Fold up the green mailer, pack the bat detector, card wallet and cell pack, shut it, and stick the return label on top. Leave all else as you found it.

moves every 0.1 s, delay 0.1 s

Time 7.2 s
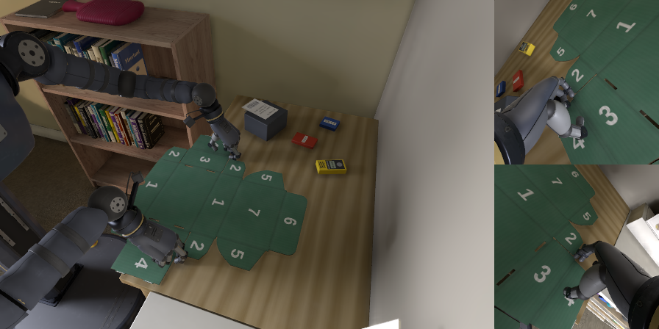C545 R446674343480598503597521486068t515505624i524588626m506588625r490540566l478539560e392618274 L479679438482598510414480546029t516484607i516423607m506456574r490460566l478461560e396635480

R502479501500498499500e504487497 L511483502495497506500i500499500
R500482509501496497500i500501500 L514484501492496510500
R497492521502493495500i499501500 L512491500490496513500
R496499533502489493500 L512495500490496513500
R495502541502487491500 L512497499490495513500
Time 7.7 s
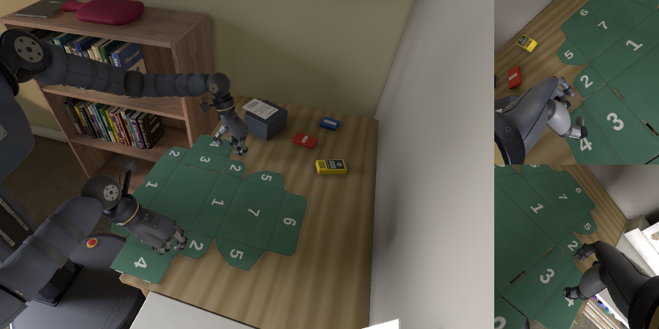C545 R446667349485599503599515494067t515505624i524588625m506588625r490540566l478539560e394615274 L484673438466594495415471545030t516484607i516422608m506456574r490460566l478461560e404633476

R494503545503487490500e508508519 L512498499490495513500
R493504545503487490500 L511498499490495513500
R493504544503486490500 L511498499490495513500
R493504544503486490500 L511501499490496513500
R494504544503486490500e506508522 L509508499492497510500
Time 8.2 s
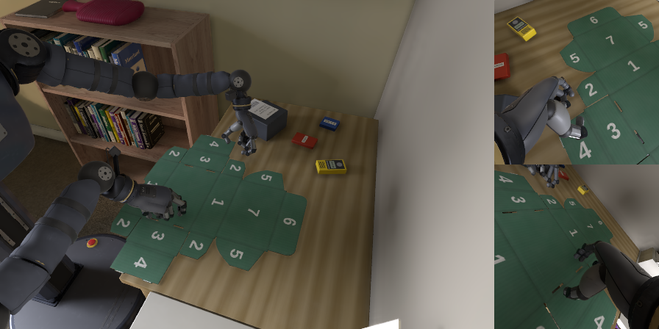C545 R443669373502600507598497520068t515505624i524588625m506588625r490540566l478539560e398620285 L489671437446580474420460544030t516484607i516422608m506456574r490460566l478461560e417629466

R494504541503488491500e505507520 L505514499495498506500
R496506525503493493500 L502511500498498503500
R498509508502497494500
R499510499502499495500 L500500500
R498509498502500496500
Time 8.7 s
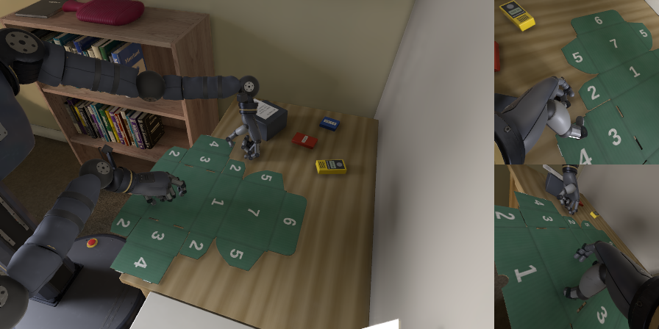C545 R441673387514598512592482534068t515505624i524588625m506588625r490540566l478539560e398625293 L491675436440573466422456545030t516484607i516422608m506456574r490460566l478461560e423625459

R499505499
hold
hold
hold
L496500494
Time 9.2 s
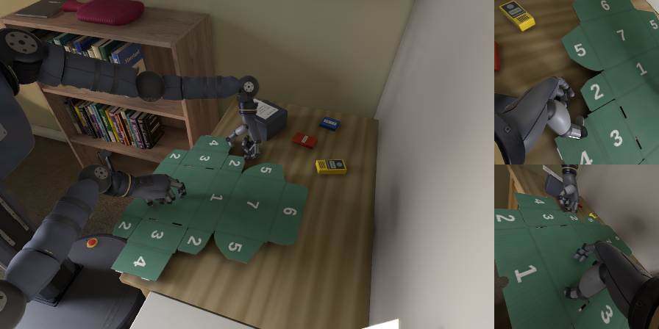C545 R441674387517598513592480534067t515506624i524588625m506588625r490540566l478539560e397627292 L491675436440573467422456544030t516484607i516422608m506456574r490460566l478461560e423625460

L492500488
L490500486
R501501499 L490499487500501500500
R505499499498500505500 L494497491501503499500
R510498498496499509500 L498494496502506498500
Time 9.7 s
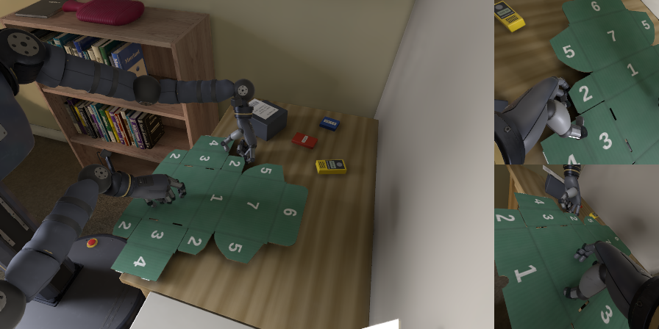C545 R441674387516598513592481534067t515506624i524588625m506588625r490540566l478539560e397627292 L487675430440573468422456545030t516484607i516422608m506456574r490460566l478461560e419630461

R515498500495497509500 L500493498502507498500
R518500501495495508500 L499492497502508497500i500501500
R519501503495493505500 L497488492503511495500
R517504502495493503500 L496484489504513493500
R511509501497495502500 L496486488504514491500
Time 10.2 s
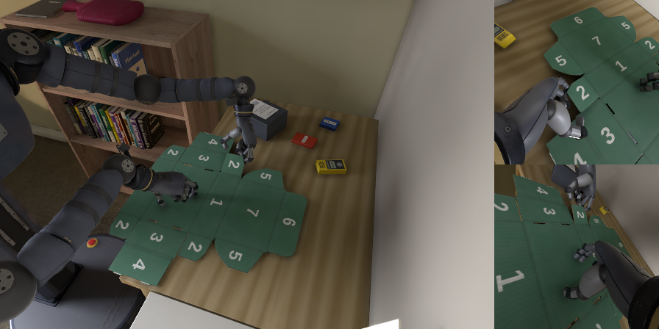C545 R449674387502600504590497543067t515505624i524588625m506587625r490540566l478539560e403619297 L486670428441579482428459555030t516484607i516422608m506456574r490460566l478461560e420629461

R506511500e502499505 L497490488503513490500
R502510500499500501500 L497493487501513490500
R500510499t499504500m500504501 L497497487501513490500
R500510498500500500500 L497500486501513489500
Rt499506501m500505502 L496501484501513489500
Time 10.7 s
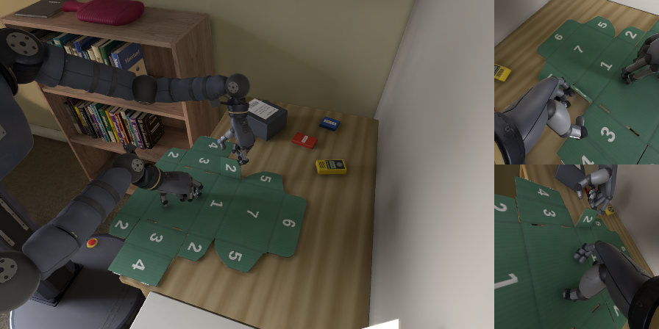C545 R452675388500600502589499546069t515502624i524588625m506585624r490540566l478539560e404617300 L485666422455589499436469570030t516484607i516422608m506456574r490460566l478461560e419630462

Rm500506502 L495504482501513490500
Rt499507501m500506502 L496508481501513490500
R500510498m501507502 L497513482500513489500
Rt499508500 L497517484500513489500
Rm501508501 L498520487500513489500
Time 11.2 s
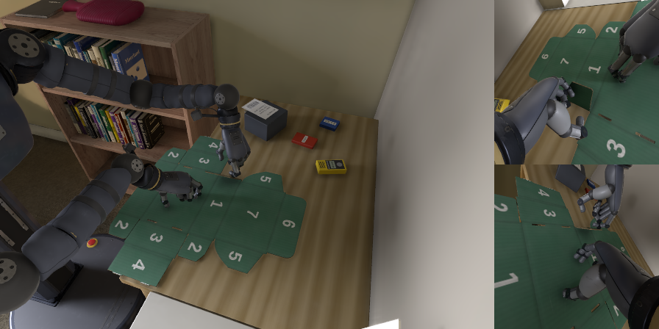C545 R451675388500600502589499546069t516503624i524588625m506586625r490540566l478539560e404617299 L483670413476597510450479584029t516484607i516423608m506456574r490460566l478461560e415634462

Rt499508500 L500520491499512490500
Rt498509500m501508501 L501514495499508494500
Rm501508502 L501504499500502499500
L502492505500494505500
Rt498508501m501507502 L504482511500488510500
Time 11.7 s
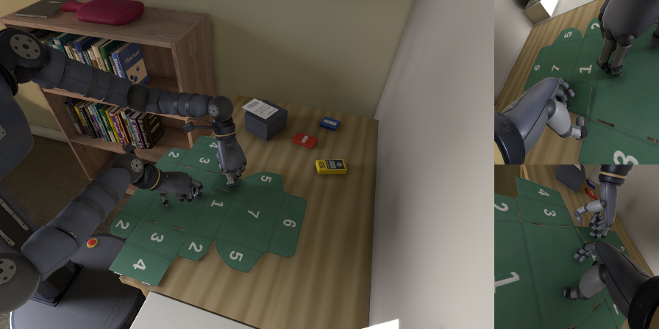C545 R451675388500600502589499546068t515506624i524588625m506589625r490540566l478539560e404617299 L483676410488599512459484590029t516484607i516423607m506456574r490460566l478461560e412637461

L506479515500486513500
L506480516500487512500i500499500
Rt499505500m501504501 L506482515499492507500
Rt499504500 L504484513498499502500
Rm501504501 L502486507498506495500
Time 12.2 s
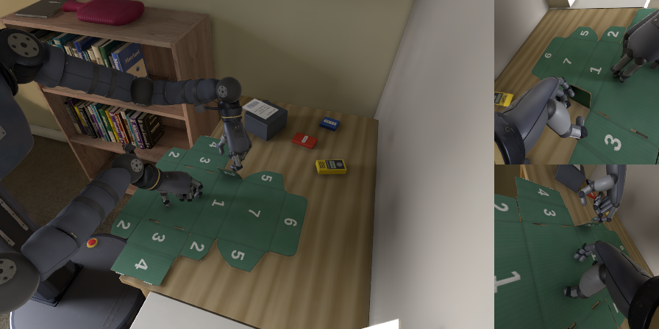C545 R451675388500600502589499546067t515507625i524588625m506590626r490540566l478539560e404617299 L484665417470595506445477581030t516484607i516422608m506456574r490460566l478461560e416632462

Rt499504500 L500487502497512490500
Rt499504500m501503501 L499489500497514489500
L499490500497514488500
Rt499503500 L500490500497514488500
L500490501497513489500
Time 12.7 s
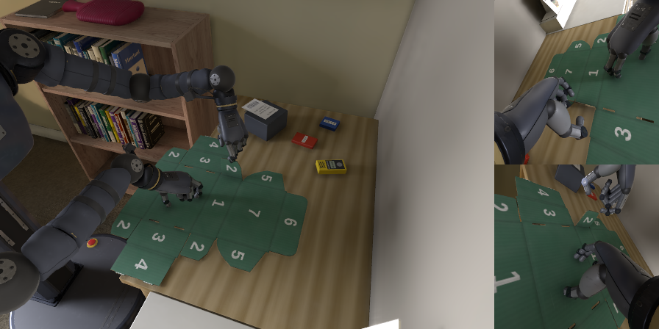C545 R451675388500600502589499546067t515507625i524588625m506589626r490540566l478539560e404617299 L483658418490599506462490592030t516484607i516422607m506456574r490460566l478461560e414631467

Rm501503501 L501494500498508493500
Rt499503500m501502501
L501502500500501501500
hold
Rt499503500m500502500
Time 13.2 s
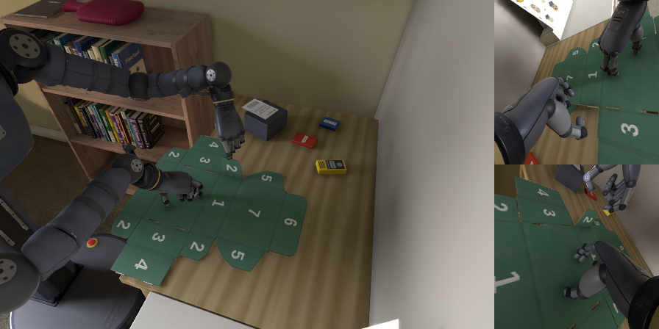C545 R452675388500600502589499546067t515506624i524588625m507589626r490540566l478539560e404617299 L483655418499600505471495596030t516484607i516422607m506456574r490460566l478461560e412631469

hold
Rt499503500
Rt499502500m500501501 L502502500
L503502500
hold
hold
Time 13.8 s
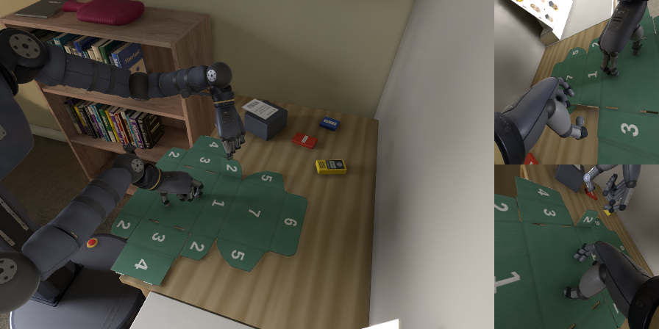C545 R452675388500600502589499546067t515506624i524588625m506589625r490540566l478539560e404617299 L484656418498600505471495596030t516484607i516422607m506456574r490460566l478461560e413631469

hold
Lt496487501i503505503m500502502r500501504l501500504
Rm501501501 Lt497484500m499498507r499499506l501499505
Lt497486500i503505503r498499507l499500506
Lt498492500i503505502m499497507r498498507l499499506
Li502505502m500497507r499498507l499499506
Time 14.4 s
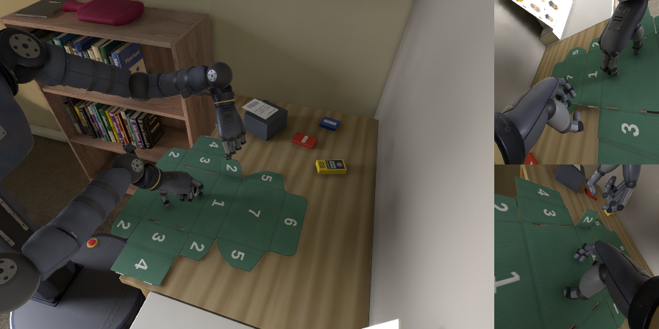C545 R452675388500600502589499546068t515506624i524588625m506589625r490540566l478539560e404617299 L484656418498600505471495596016t513472608i519426610m506456578r490460571l479461564e413631469

Rt499502501m500500501 Lt498498501i501505502m500496507r500497507l499498506
Lt497500502i500504502m500496507r500497507l499498506
Lt496501503i500502502m500495507r500496507l499497506
Lt496501504i500500502m500495507r500496507l500497506
Lt497502504i500498502m500495507r500496507l500496506
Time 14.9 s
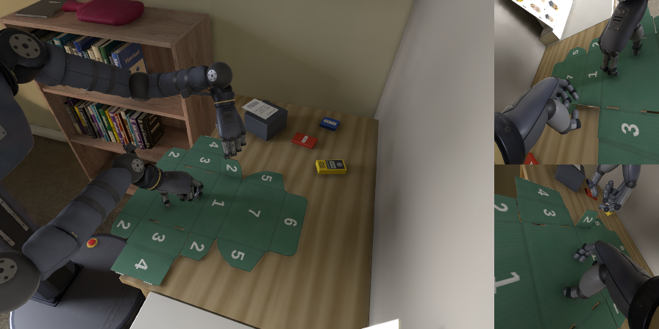C545 R452675388500600502589499546067t515506625i524588625m506589625r490540566l478539560e404617300 L484656418498600505471495596010t510467609i521433614m505451589r488456582l477459573e413631469

Lt498502504i500498502m499494506r500495506l500496505
Lt499502504i500498502m500494506r500495506l500495505
Rt499502500m501500501 L501501500500501500500t499502503i500498502m500495505r500494506l500497504
L500501499499507498500t499502503i500498502m500497504r500494506l500498504
R499511498499500501500 L498501498498513496500t499502503i500497502m500499504r500494505l500499503
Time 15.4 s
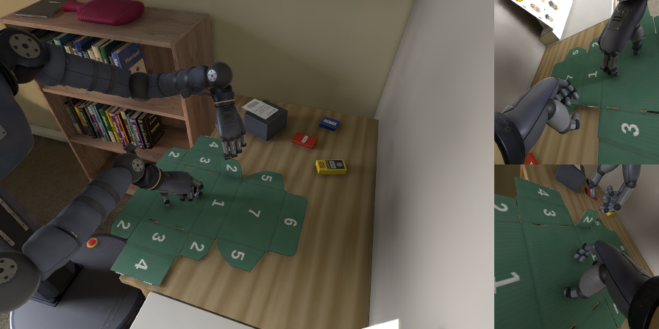C545 R452675388500600502589499546067t515506625i524588625m506588625r490540566l478539560e405617300 L484656418499600505471495596019t506470616i521430617m505441600r488448593l477452583e413631469

L498500498498516495500t499502502i500497502m500499503r500493505l500499503
L498500498498517495500t499504503i500497502m500499503r500494505l500499503
L498501498497517495500t498507504i500497502m500499503
Rm500500502 L498502498497517496500t499504503i500497502m500499503r500498503l501499503
L498503498497517496500t499504502i500497502m500499503r500499503l501499503
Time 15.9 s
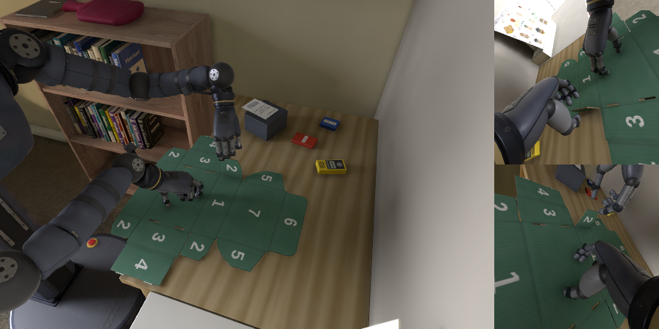C545 R452675388500600501589500546068t515505625i524588625m507588625r490540566l478539560e405617300 L482655417509600500499500600028t504475621i521425620m505439606r488439601l476451587e413631469

Rt499502499 L498507497498516495500i500497502m500499503r500499503l501499503
L499521498499511497500i500497501m500499503r500498503l500498503
L500532499499506499500i500496501m500498503r500498503l500498503
L500524500i500496501m500498503r500498503l500498503
R499510498 Lm500498503r500498503l500498503
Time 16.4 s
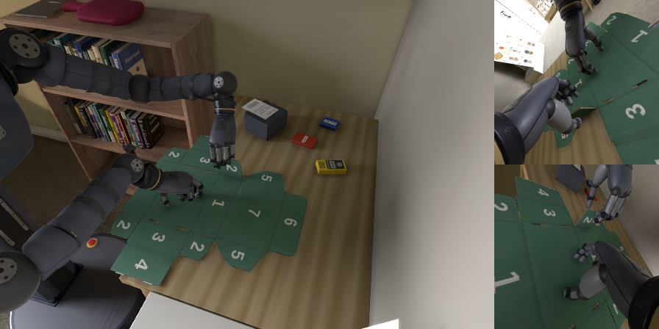C545 R452675388501600502589498546068t515505624i524588625m506588625r490540566l478539560e404617300 L481663416514599494523503597035t502479623i521420623m505437611r488437606l477448592e413633467

Rm500501501 L502501500i500497501m500498503r500498503
Rt498503501 L502501500500500500500i500497501m500498503r500498503l500498502
Li500497501m500498503r500498503l500498502
Rt499503501 Lt502487500i500497501m499506501r500498503l500498502
Lt502484500i500497501m499506501r500498503l500499502
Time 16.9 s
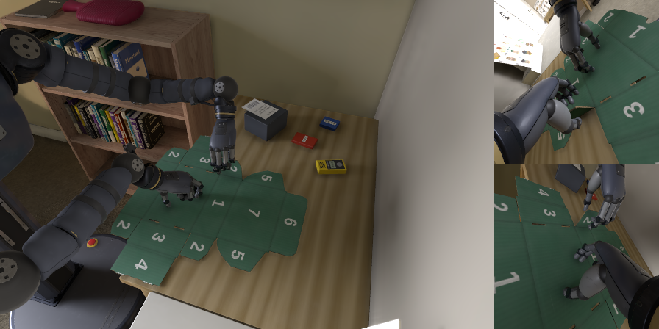C545 R452675388500600502589499546068t515505624i524588625m506588625r490540566l478539560e405617300 L481665416514599493524503597040t503479623i521414625m505434616r488433611l477445596e412633467

Rt499503500m501501501 Lt502484499i500497501m500506501r499497503l500499502
Lt504483497i500496500m500506501r499497503l500499502
Rt499503500 Lt505482496i500496500m500506501r500497502l500498502
Li500496500m500506501r500497502l500498502
Lt506484495i500497500m500506501r500497502l500498502
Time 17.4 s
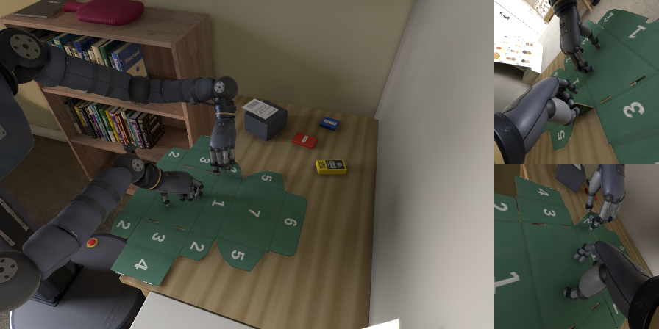C545 R452675388500600501589499546068t515505624i524588625m506588625r490540566l478539560e405617300 L481665416514599494524503597016t506457621i521409626m504442618r488429615l477443599e412633467

L501501500t509481493i500497500r500497502l500498502
Lt511479491i500497500m501506500r500497502l500498502
Lt512479491m501507499r500497502l500498502
Lt512479490i500497500r500497502l500498502
Lt511479490i500497500r500497502l500497502
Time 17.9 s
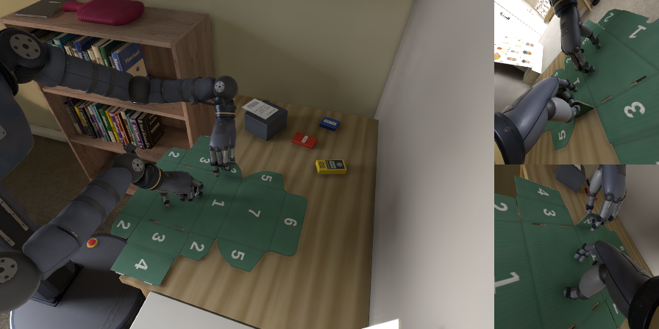C545 R452675388500600501589499546068t515505624i524588625m507588625r490540566l478539560e405617300 L482665416515599493524503597016t511453622i521404626m504439623r488424619l477439603e412633467

hold
hold
L497502501
L493502503
Rm499502502 L489502505501500500500
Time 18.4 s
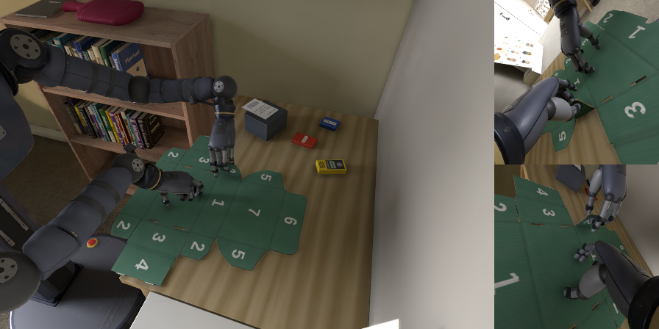C545 R452675388500600502589499546068t515505624i524588625m507588625r490540566l478539560e405617300 L481665416515599493524503597016t513450621i521401626m504437624r488421620l477437605e412633467

Rt499504501 L486503505
L484505506
Rt502505501m498503502 L483509507501500501500
Rt503506500 L482513507
Rt504503500i500498500m498500500 L483517507502500501500
